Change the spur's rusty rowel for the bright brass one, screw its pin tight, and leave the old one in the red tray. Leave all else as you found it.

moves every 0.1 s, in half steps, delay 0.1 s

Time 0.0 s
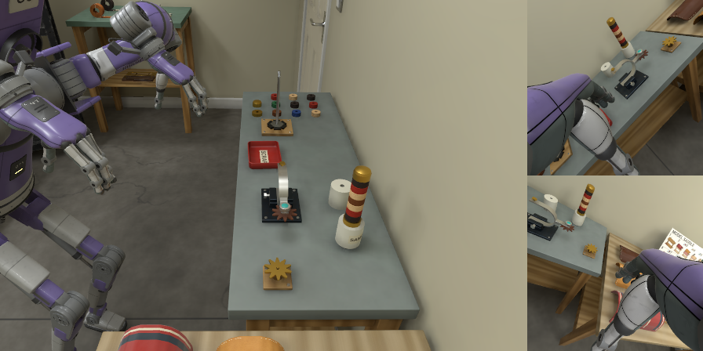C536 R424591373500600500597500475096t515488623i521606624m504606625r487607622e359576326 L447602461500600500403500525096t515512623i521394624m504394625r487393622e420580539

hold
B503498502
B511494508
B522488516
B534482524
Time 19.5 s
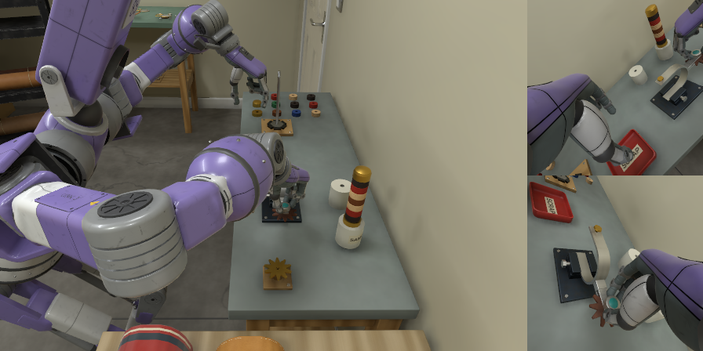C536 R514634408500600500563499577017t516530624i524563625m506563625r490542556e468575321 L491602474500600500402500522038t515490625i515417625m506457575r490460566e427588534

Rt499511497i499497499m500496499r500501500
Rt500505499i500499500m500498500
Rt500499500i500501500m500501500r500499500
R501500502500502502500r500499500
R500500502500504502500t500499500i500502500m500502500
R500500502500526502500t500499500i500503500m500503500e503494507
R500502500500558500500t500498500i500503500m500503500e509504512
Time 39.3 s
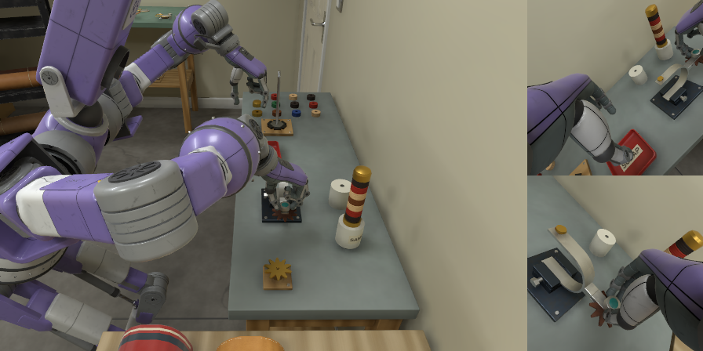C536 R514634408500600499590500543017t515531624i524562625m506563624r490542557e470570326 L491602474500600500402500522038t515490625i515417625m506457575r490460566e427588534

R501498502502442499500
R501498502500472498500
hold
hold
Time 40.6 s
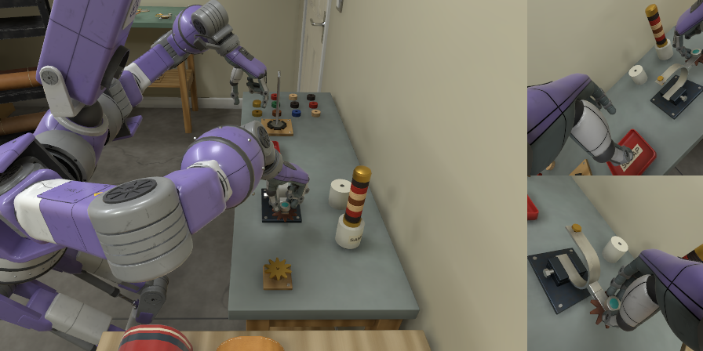C536 R514633408499600500589501546024t515527624i524566625m506566624r490543556e470572325 L491602474500600500402500522038t515490625i515417625m506457575r490460566e427588534

R502500500498590500500m500501501r500499505
R500500500498590500500m500501501r500499506
R500500500498592500500r500499505
R500500500500592500500m500501500r500499504e518490582
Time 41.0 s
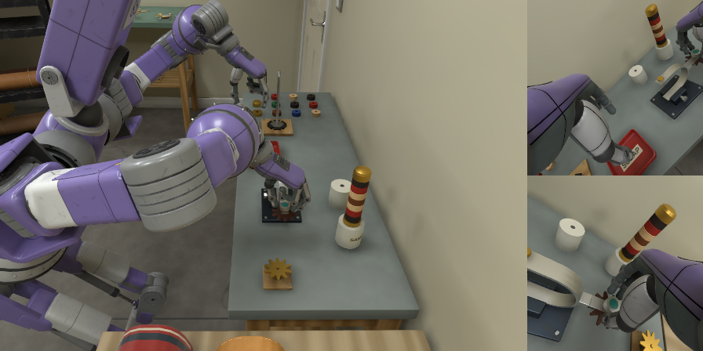C536 R514633408500600501598500480028t515525624i524568626m506568625r490541562e475567340 L491602474500600500402500522038t515490625i515417625m506457575r490460566e427588534

R498500500500588500500t500502500i500498500m500498500
R498500500498560500500t500505500i500494500m500495500r500500501
Rm500495500
Rt500505500i500496500m500496500
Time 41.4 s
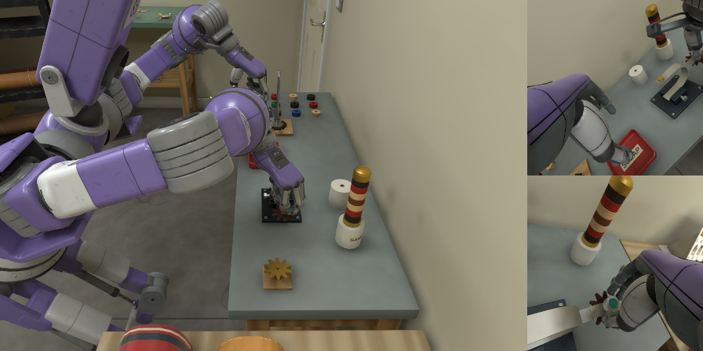C536 R514633408500600500571500429024t515527624i524566626m506566625r490540566e478567355 L491602474500600500402500522038t515490625i515417625m506457575r490460566e427588534

R500500500500496502500t500504499i499498499m500498499
R500500502500468502500t500511497i499495498m500496498r500500498
R500500500500434500500t501517494i498492497m500493496r500500497
R500496500500414500500r500500497
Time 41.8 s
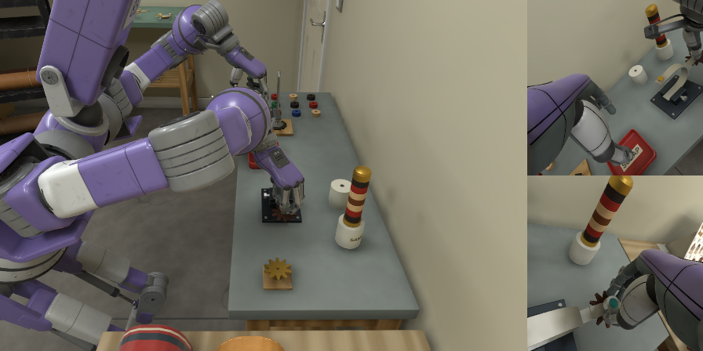C536 R514633408500600500572500430019t516530624i524564625m506564625r490540566e478567354 L491602474500600500402500522038t515490625i515417625m506457575r490460566e427588534

R500496500500410500500t501517495i499491498m500491497r500500497e478502417
R500494500502408500500i499490497r500500497
R500494500502408500500i499491497r500500497
R500494500502408499500r500501497
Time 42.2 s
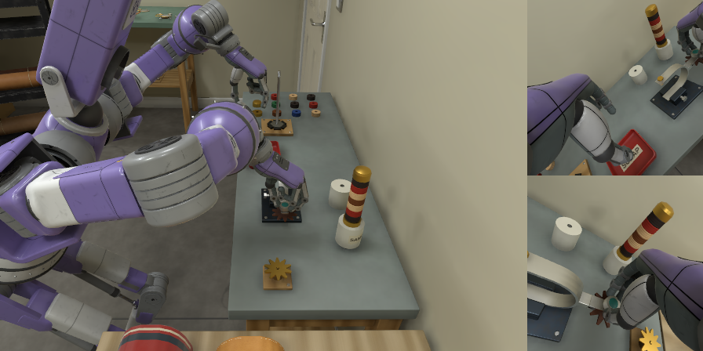C536 R514633408499600500600501493017t516531624i524563625m506563625r490540561e474568337 L491602474500600500402500522038t515490625i515417625m506457575r490460566e427588534

R500496500500410498500e476524437
R500498500500412500500t501516495i499493498m500493497r500501497
R500500500500414500500
R502500500502438500500t500515495r500501498
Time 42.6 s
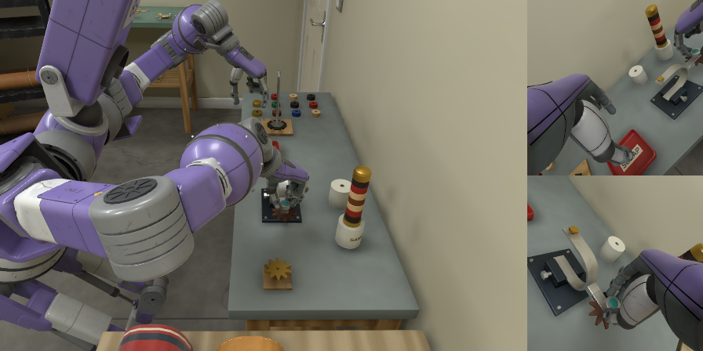C536 R514632408500600500586500550017t516531624i524562625m506563625r490541558e469573323 L491602474500600500402500522038t515490625i515417625m506457575r490460566e427588534

hold
R500500500500494500500r500501499
Rt501516495
hold
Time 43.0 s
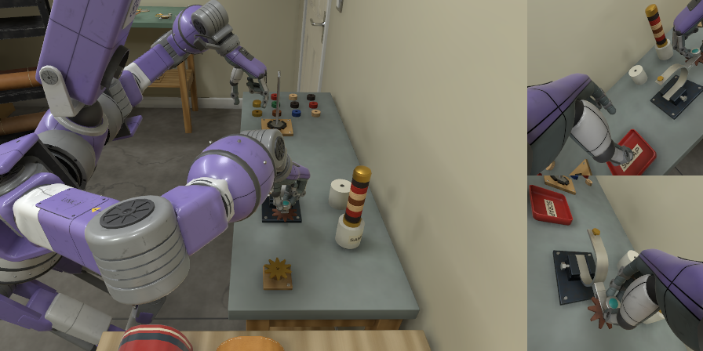C536 R514632408500600501564500577017t515531624i524562625m506563625r490542556e469577320 L491602474500600500402500522038t515490625i515417625m506457575r490460566e427588534

hold
R500490500
R500474500t501514495i498494498
R497464493500502500500t501513496m499494497 L507504481500498500500
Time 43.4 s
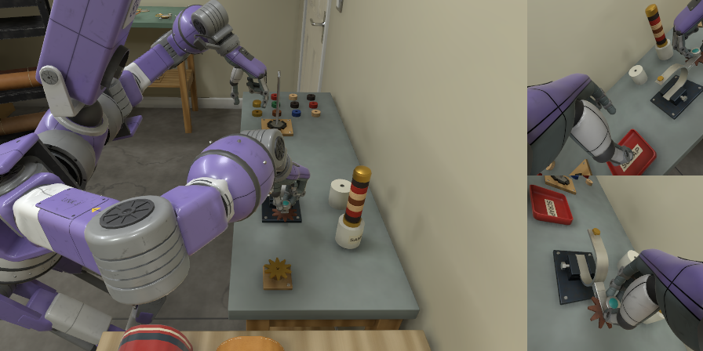C536 R514632408500600500564500577017t515531624i524562625m506563625r490543555e469577320 L491602474500600500402500522038t515490625i515417625m506457575r490460566e427588534

R494464482500506500500 L515510454500494500500
R486476456500512500500m500494498e469484468 L525516428500492500500
R476486427500520500500t501512496 L532522407500490500500
R468492408500524502500t501512497 L534524397500488500500
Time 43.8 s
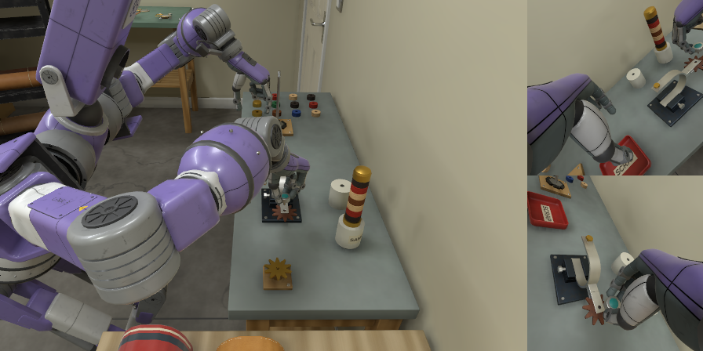C536 R513625404500600500567500574017t515531624i523562625m506563625r490543555e465574317 L494604466500600500402500518038t515490625i515417625m506457575r490460566e435587530

R466494400500526502500i499494499e435532427 L535524395500488500500e592480431
R467494398500528500500 L534524397500488500500e585478426
R467496398500528500500e423540435 L536522398500488498500
R466494400498528501500i499494498e425540445 L534522397500488498500
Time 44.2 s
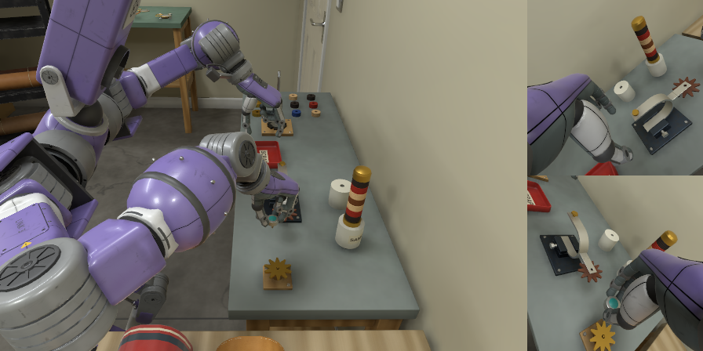C536 R506624383500600501580499560017t515531624i524563626m506563625r490543555e450579301 L502610444499600500400499510038t515490625i515417625m506457575r490460566e455583516

R466496400498528501500 L534524397500490500500
R467494398500528500500 L536526398498488500500
R467494398500528500500 L536530400499488498500
R468494400498526501500 L528546416500490498500
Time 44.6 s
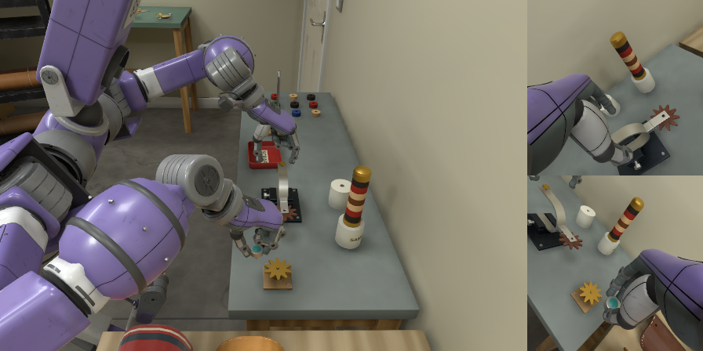C536 R499622361501600501591499542017t515531624i524562625m506563625r490543555e432588290 L510615422499600500400499501038t515490625i515417625m506457575r490460566e471581495

R468494402498526501500 L520570439e526524440
R472494411500524502500 L512580468498498500500
R476494429500520502500 L505570489
R485496458500512500500 L500556500
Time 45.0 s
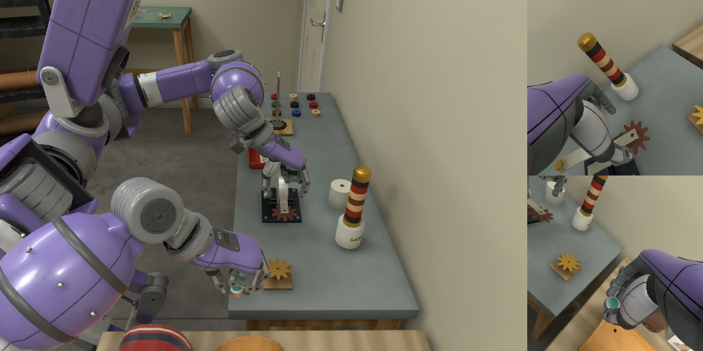C536 R492621340500600500597500524017t515531624i524562625m506563625r490543555e415596286 L514628408499600500400499496038t515490625i515417625m506457575r490460566e477586482

R494498482498506500500 L500548502
L500530500
hold
hold
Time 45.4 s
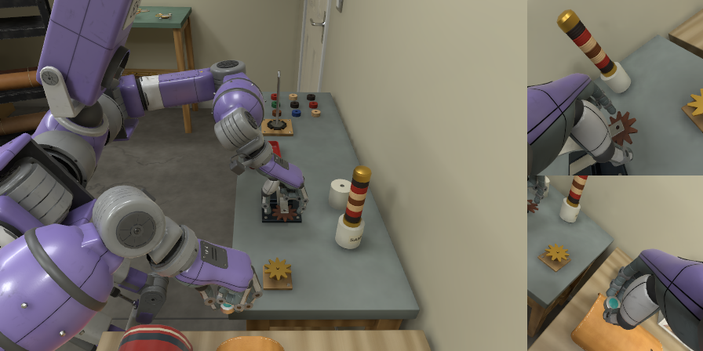C536 R490621334500600500598500518017t515531624i524562625m506563625r490543555e411599286 L514638408500600500400500496038t515490625i515417625m506457575r490460566e478592482

L502502500t500498500i500501500
L504504501t500495500i500505500
L502504500502500500500
Lt500496500i500505500
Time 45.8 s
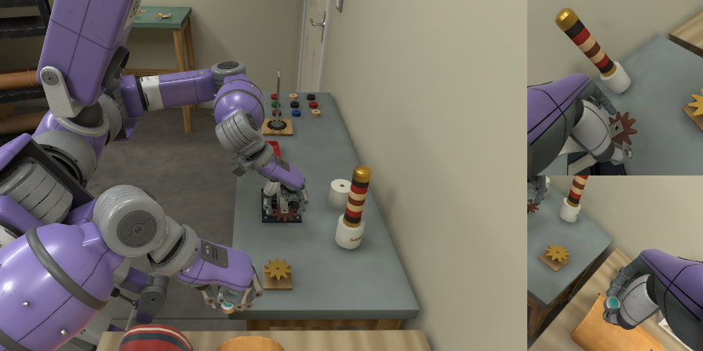C536 R490621334500600500598500518017t515531624i524562625m506563625r490543555e411598286 L515638408500600500400500496035t515488625i515419625m506457575r490460566e478592482

Lt500497500i500505500
Lt500496500i500505500
Lt500496500i500505500
Lt500499500i500502500
Lt500495499i500506499m500500499r500500499
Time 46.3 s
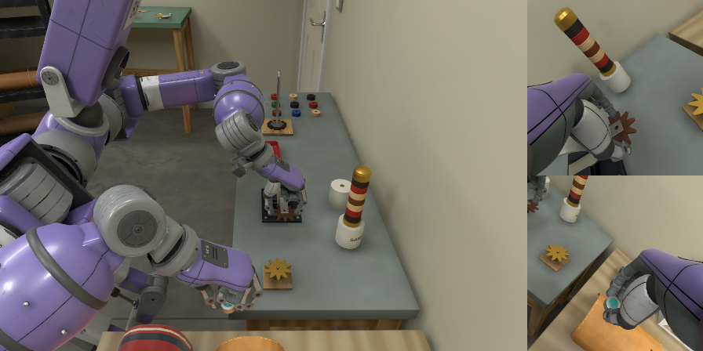C536 R490621334500600500598500518017t515531624i524562625m506563625r490543555e411598286 L515639408500600500400500496028t515483625i515425626m506457575r490460566e478592482

Lt500490498i501510498m500500497r500500497
Lt500489498i501511498
L500500498t500488498i501512498m500500497r500500497
L502500484t501489498m500500497r500500497
L502498466m500500497
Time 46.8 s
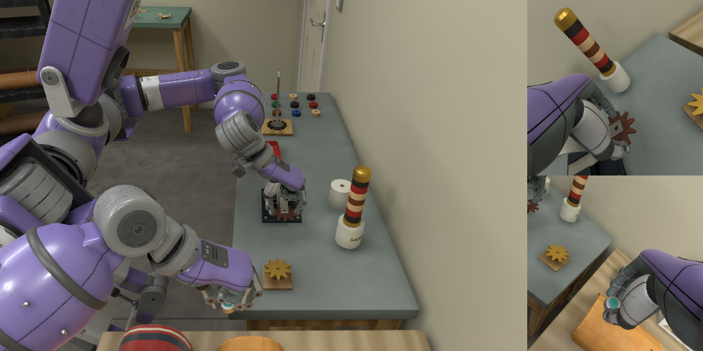C536 R490621335500600500598500518017t515531624i524562625m506563625r490543555e411598286 L515639407500600500400500496024t515481624i515427625m506457571r490460562e478592482

L502498457m500500497r500500497e509494461
Re496494499 L502498455e510492459
R500500500 L501490459m500500497r500499497e506488458
L501476467
